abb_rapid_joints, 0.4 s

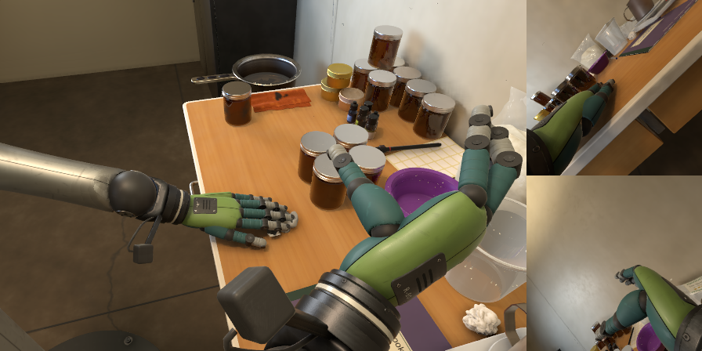R joints -7 42 -11 100 26 24 89, 538 -277 1000, 55 83 9, 75 -54 38, 96, tips 15 -12 123, 21 106 124, 4 106 125, -13 107 122, -28 104 102. L joints -2 -8 -27 71 -33 -17 23, 475 -57 633, 36 -8 -93, -84 40 -36, 30, tips 56 -104 74, 23 -143 97, 2 -153 102, -18 -144 97, -40 -121 88. Camera 314 -427 1181, 36 64 -68, 87 -49 1
T_ROB_R: MoveAbsJ [-6.7,41.9,-10.7,100.4,26.0,24.1,88.6], vmax, fine, tool0;
T_ROB_R: g_MoveTo 96.0;
T_ROB_R: Set_thumb [14.9,-12.0,123.1];
T_ROB_R: Set_index [21.1,105.6,124.2];
T_ROB_R: Set_middle [3.9,106.3,125.3];
T_ROB_R: Set_ring [-12.6,106.7,121.6];
T_ROB_R: Set_little [-28.2,104.3,102.2];
T_ROB_L: MoveAbsJ [-2.1,-7.9,-26.9,71.0,-33.5,-16.5,23.3], vmax, fine, tool0;
T_ROB_L: g_MoveTo 29.6;
T_ROB_L: Set_thumb [55.9,-103.7,74.2];
T_ROB_L: Set_index [23.2,-143.4,97.0];
T_ROB_L: Set_middle [2.2,-153.4,102.3];
T_ROB_L: Set_ring [-18.0,-144.5,97.3];
T_ROB_L: Set_little [-39.6,-120.8,88.0];

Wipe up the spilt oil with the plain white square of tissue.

T_ROB_R: MoveAbsJ [-6.4,41.9,-10.9,100.3,26.0,24.0,88.6], vmax, fine, tool0;
T_ROB_L: MoveAbsJ [-1.3,-0.2,-30.3,74.1,-24.8,-19.4,22.1], vmax, fine, tool0;
T_ROB_L: g_MoveTo 14.2;
T_ROB_L: Set_thumb [55.7,-103.4,74.7];
T_ROB_L: Set_index [29.4,-132.6,106.8];
T_ROB_L: Set_middle [6.2,-148.4,107.3];
T_ROB_L: Set_ring [-18.0,-144.4,97.3];
T_ROB_L: Set_little [-39.6,-122.9,84.9];
